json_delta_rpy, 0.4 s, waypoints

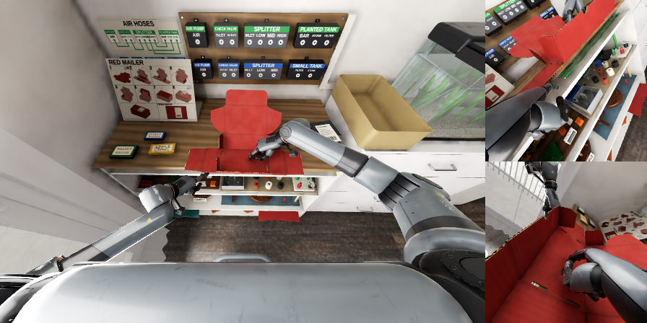R 564 -98 811, 0 1 -100, 19 98 1, 0, tips 35 77 95, 30 110 121, 6 40 65, -13 38 59. L 431 220 737, 9 -5 -99, -89 44 -10, 0, tips 34 -82 88, 33 -142 96, 6 -40 64, -13 -38 59. Base. Head 0 55. Camera 117 0 1423, 58 0 -82, 0 -100 0

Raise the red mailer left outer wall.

{"right": {"position": {"x": -2.5, "y": -5.9, "z": -18.3}, "rotation": {"roll": -4.2, "pitch": 0.8, "yaw": -0.1}, "thumb": {"thumb_x": 0.0, "thumb_y": 0.1, "thumb_z": 0.0}, "index": {"index_x": -2.1, "index_y": -17.9, "index_z": 4.4}, "middle": {"middle_x": 0.0, "middle_y": 0.5, "middle_z": -0.2}, "ring": {"ring_x": -0.1, "ring_y": -0.7, "ring_z": 0.7}}, "left": {"position": {"x": 2.1, "y": 1.8, "z": -2.1}, "rotation": {"roll": 0.0, "pitch": 0.2, "yaw": -0.5}, "thumb": {"thumb_x": 0.1, "thumb_y": -0.1, "thumb_z": -0.2}, "index": {"index_x": 0.1, "index_y": 0.0, "index_z": 0.0}, "middle": {"middle_x": 0.0, "middle_y": 0.1, "middle_z": 0.5}, "ring": {"ring_x": 0.4, "ring_y": 0.8, "ring_z": 0.8}}}
